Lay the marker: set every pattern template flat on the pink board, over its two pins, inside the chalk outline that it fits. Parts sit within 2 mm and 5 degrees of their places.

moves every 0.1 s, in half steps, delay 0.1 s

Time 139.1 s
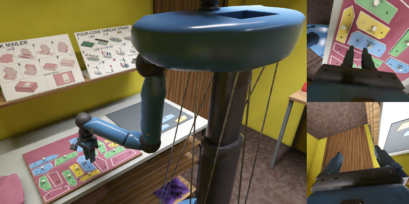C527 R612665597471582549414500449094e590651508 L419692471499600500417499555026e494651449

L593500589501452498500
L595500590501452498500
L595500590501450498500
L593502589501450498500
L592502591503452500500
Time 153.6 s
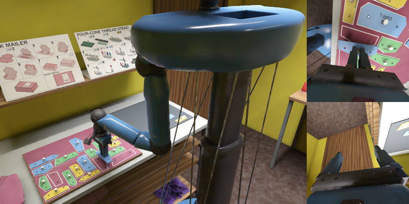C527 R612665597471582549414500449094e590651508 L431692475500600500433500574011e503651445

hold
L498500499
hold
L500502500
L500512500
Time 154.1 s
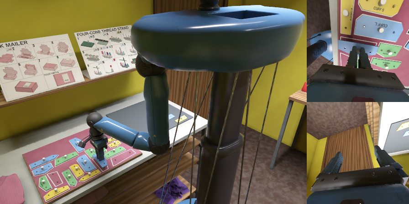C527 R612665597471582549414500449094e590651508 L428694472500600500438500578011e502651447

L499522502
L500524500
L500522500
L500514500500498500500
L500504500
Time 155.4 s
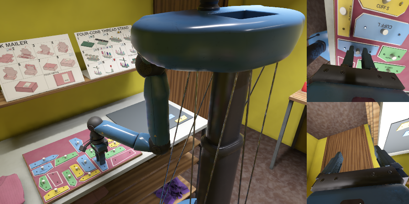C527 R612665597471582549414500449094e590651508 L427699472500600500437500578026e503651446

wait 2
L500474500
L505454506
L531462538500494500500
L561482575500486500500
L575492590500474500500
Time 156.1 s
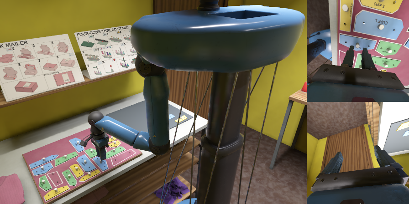C527 R612665597471582549414500449094e590651508 L430693476500600500436500577026e503651446

L578498593501464498500
L577502591501460498500
L577502591501458498500
L575500593501458498500
L577500594501458498500
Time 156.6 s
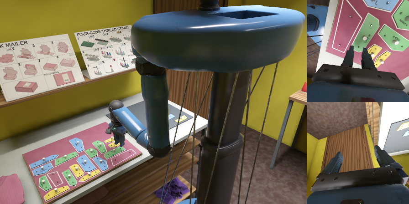C527 R612665597471582549414500449094e590651508 L451692501499600499415500553026e501651441

L577500594503458500500
L577500594503460500500
L577500594501460498500
L577500594501458498500
L577500594501458498500
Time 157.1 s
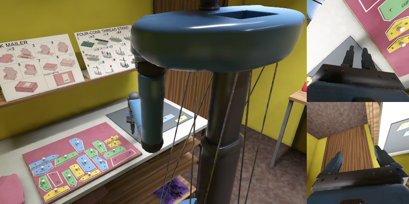C527 R612665597471582549414500449094e590651508 L472692527499600499401499517026e494651452

L577500594501458498500
L577498594501460498500
L577498594501460498500
L577500594501458498500
L577500594503458500500
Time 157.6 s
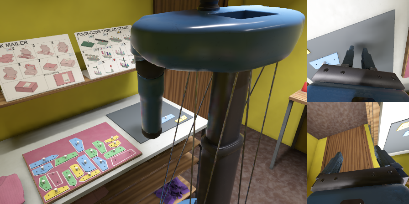C527 R612665597471582549414500449094e590651508 L493692552500600499402499478026e495648474

L577498594503460500500
L575500593501460498500
L565510583501464498500
L553518566501470498500
L531514538501482498500
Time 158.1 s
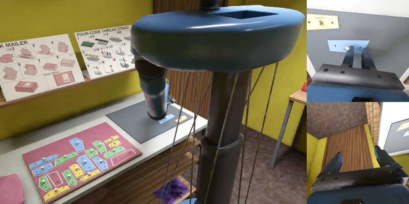C527 R612665597471582549414500449094e590651508 L513693577500600499417499444026e502637498

hold
L499500502
hold
L500502500
L499516502
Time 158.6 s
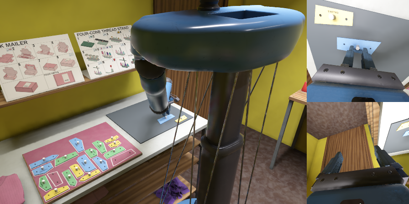C527 R612665597471582549414500449094e590651508 L517695581500600500422500438026e504633503

L499532502
L499530502
L500522500
L500510500
hold
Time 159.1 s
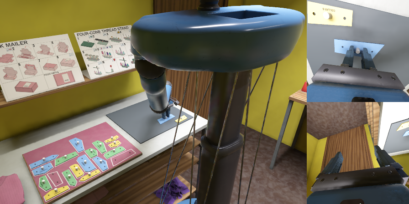C527 R612665597471582549414500449094e590651508 L517701582500600499422500438026e504632504

hold
L500500500500500500474
hold
hold
hold
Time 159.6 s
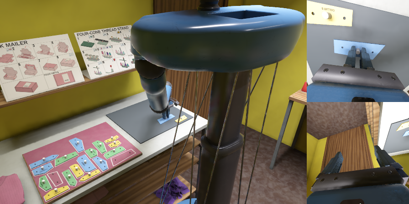C527 R612665597471582549414500449094e590651508 L517702582500600500422500438012e504632504

hold
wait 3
L500466500
L496436492
L472446457
L445472417499500502500
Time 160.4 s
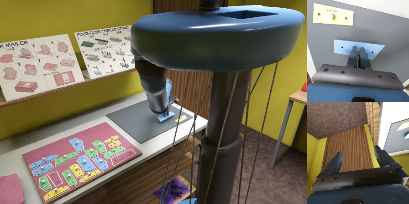C527 R612665597471582549414500449094e590651508 L517695581501600500422500438011e504633502

L432488397
L431496394
L433502396
L433502396
L433502396
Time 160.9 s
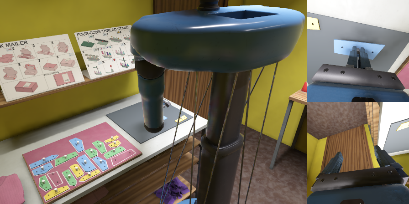C527 R612665597471582549414500449094e590651508 L500691556500600500422500438011e496647477

L433502396
L433502396
L432502397
L432502397
L433500396
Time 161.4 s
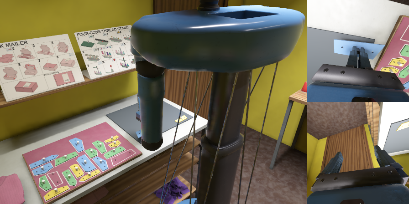C527 R612665597471582549414500449094e590651508 L482691528500600500422500438011e494651451

L433500396
L433502396
L433502398
L435502400
L442512410
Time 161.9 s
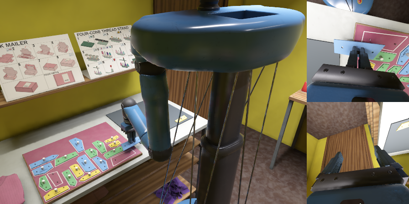C527 R612665597471582549414500449094e590651508 L464691500501600500422501438011e505649433

L453520426
L472514457
L491506486
hold
hold
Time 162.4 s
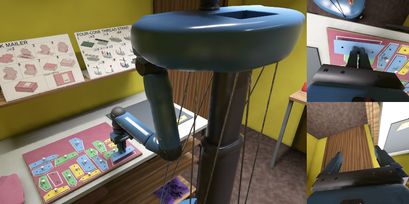C527 R612665597471582549414500449094e590651508 L454694484500600500422500438011e514648433

L500512500
L501522498
L501526498
L500524500
L500514500
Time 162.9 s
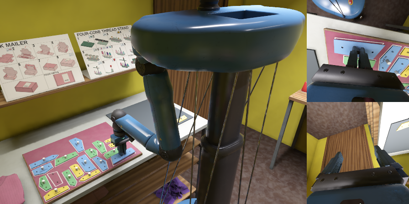C527 R612665597471582549414500449094e590651508 L454698484500600500422500438011e514648432

hold
hold
L500502500500500500515
hold
hold
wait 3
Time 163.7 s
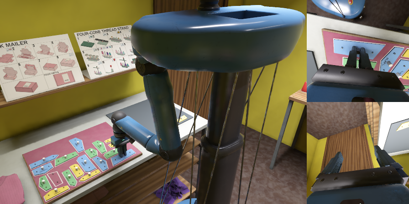C527 R612665597471582549414500449094e590651508 L454699484500600500422500438020e514648432

hold
hold
L500474500
L505452506
L534460538
L566482572500498500500
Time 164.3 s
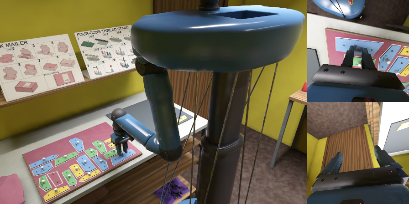C527 R612665597471582549414500449094e590651508 L454694485500600500422500438026e513648432

L582494588
L585498590
L583500589501498498500
L585502590
L586502589
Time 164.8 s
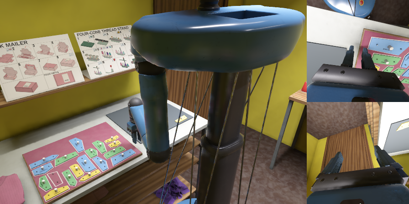C527 R612665597471582549414500449094e590651508 L475692507499600499422499437026e500650433

L586500589501498498500
L585500590
L585500590
L585498590501498498500
L585498590
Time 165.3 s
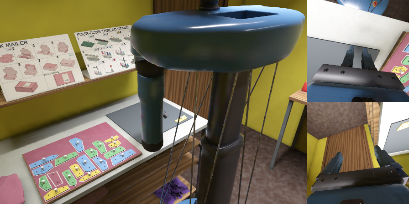C527 R612665597471582549414500449094e590651508 L498692532499600499423499436026e495651454

L585500590501498498500
L583500589
L585500590501498498500
L585500590
L584498592
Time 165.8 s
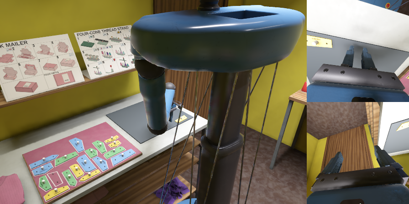C527 R612665597471582549414500449094e590651508 L522692556499600499424499435026e503645480

L582500588501498498500
L573510579
L560520564
L534514538
hold
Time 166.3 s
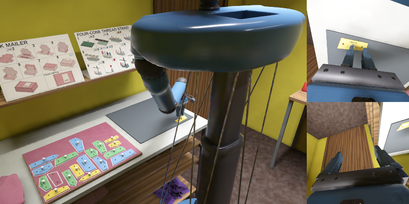C527 R612665597471582549414500449094e590651508 L542694578499600499425499434026e515630503

hold
hold
L500500500
hold
L502502501
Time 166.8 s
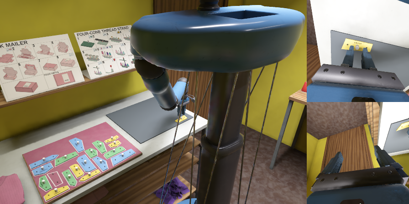C527 R612665597471582549414500449094e590651508 L543695579500600500425500434026e516629505

hold
hold
hold
L499516502
L499530502
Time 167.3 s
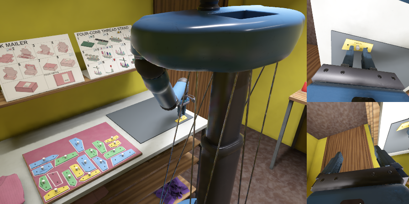C527 R612665597471582549414500449094e590651508 L544695579500600500425500434026e516629505

L500530500
L500522500
hold
L500502500
hold
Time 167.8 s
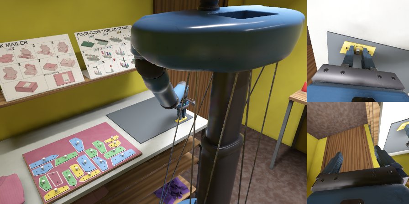C527 R612665597471582549414500449094e590651508 L544702580500600500425500434026e516628506

L500500500500500500474
hold
hold
hold
hold
hold
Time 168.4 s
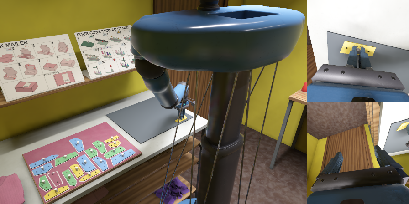C527 R612665597471582549414500449094e590651508 L544702580500600500425500434011e516627506

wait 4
L500498497
hold
hold
hold
L500466500
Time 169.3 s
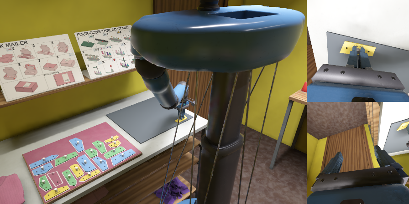C527 R612665597471582549414500449094e590651508 L544702579500600500425500434011e516628506

L494438495
L459448467500496500500
L422472440500490500500
L403488423500482500500
L396496418497476500500
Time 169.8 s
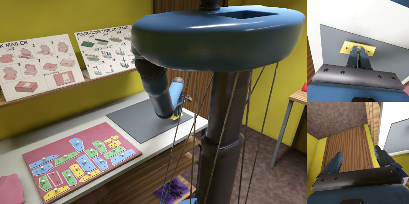C527 R612665597471582549414500449094e590651508 L533691571500600501429501430011e510636496

L395500417497474500500
L396502418499472502500
L396502418499470502500
L395500417499470502500
L396500416499472502500
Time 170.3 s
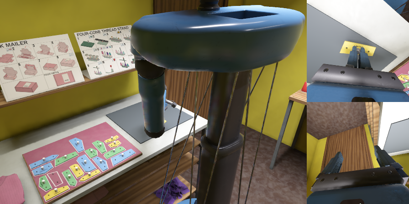C527 R612665597471582549414500449094e590651508 L504691549501600500449501414011e498648473

L396502416499472502500
L395502417499472502500
L396502418499472502500
L396500418499470502500
L395500417499470502500
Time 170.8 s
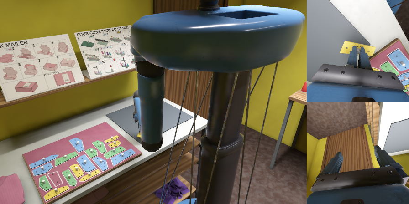C527 R612665597471582549414500449094e590651508 L476691526501600500473501404011e494651452

L395502417499472502500
L395502417499472502500
L395500417499472502500
L395500417499472502500
L395500417499472502500
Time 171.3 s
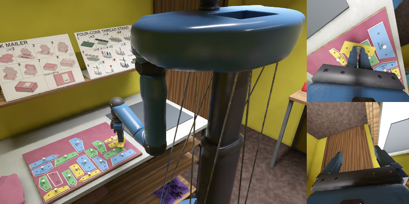C527 R612665597471582549414500449094e590651508 L447691503501600501500501400011e498651445

L395502417497470500500
L396502416497470500500
L395500417498472503500
L395500417498472503500
L395500417499472502500
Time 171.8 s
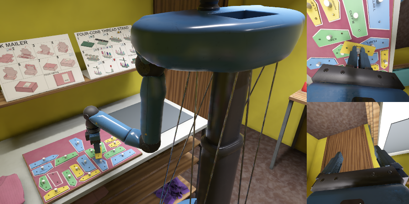C527 R612665597471582549414500449094e590651508 L419691481500600500527500404011e492651450

L395500417499472502500
L395500417497472500500
L395500417499470502500
L395500417499470502500
L404508424500474500500
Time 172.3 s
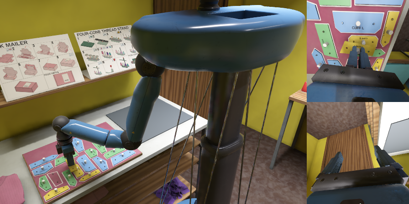C527 R612665597471582549414500449094e590651508 L391691459500600500552500414011e471648452

L420516436500480500500
L451514459499486502500
L480504483
hold
hold
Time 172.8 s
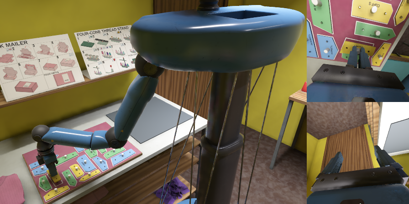C527 R612665597471582549414500449094e590651508 L377694447500600500563500422011e456643448

L499510502
L499522502500502500500
L500526500
L500524500
L500514500
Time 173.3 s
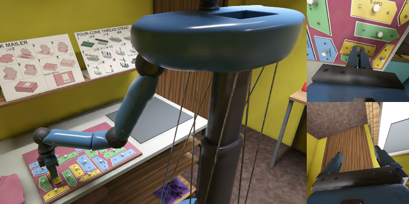C527 R612665597471582549414500449094e590651508 L377698447500600500562500421011e456643448

L500504500
hold
hold
L500500500500500500515
hold
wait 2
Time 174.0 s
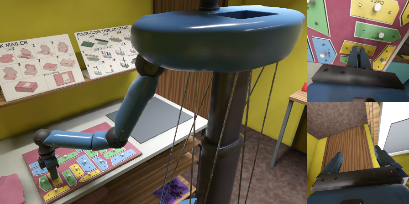C527 R612665597471582549414500449094e590651508 L377699447500600500562500421016e456643448

hold
hold
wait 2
L500472500
L504442495
L523422469
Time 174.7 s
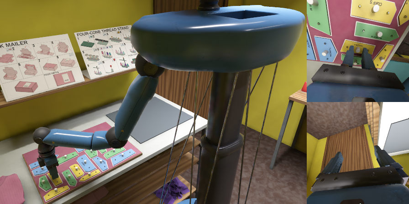C527 R612665597471582549414500449094e590651508 L377695447500600500562500421026e456643448

L542418447500500500540
L534448461500500500540
L514482485501500498540
L501500498500500497540
L497502500498500499540
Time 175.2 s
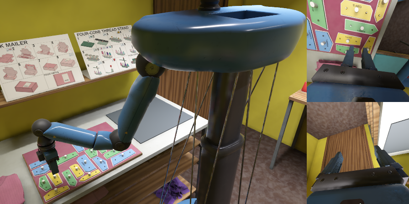C527 R612665597471582549414500449094e590651508 L383681440500600500562500421031e460644446

L499502502500500500540
L500500500500500500540
L501498498500500500528
hold
hold
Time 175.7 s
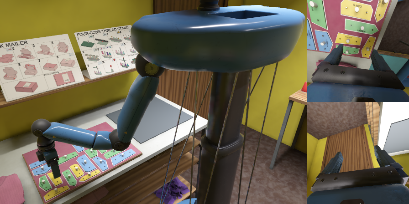C527 R612665597471582549414500449094e590651508 L383682440500600500562500421090e460644446

L500500500
hold
hold
hold
hold
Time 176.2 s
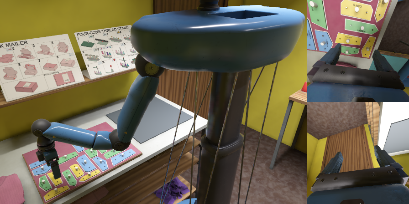C527 R612665597471582549414500449094e590651508 L383682440500600500562500421094e460644446

hold
hold
hold
hold
hold
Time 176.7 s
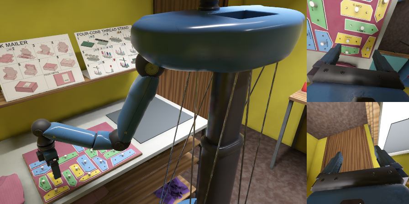C527 R612665597471582549414500449094e590651508 L383682440500600500562500421094e460644446

done
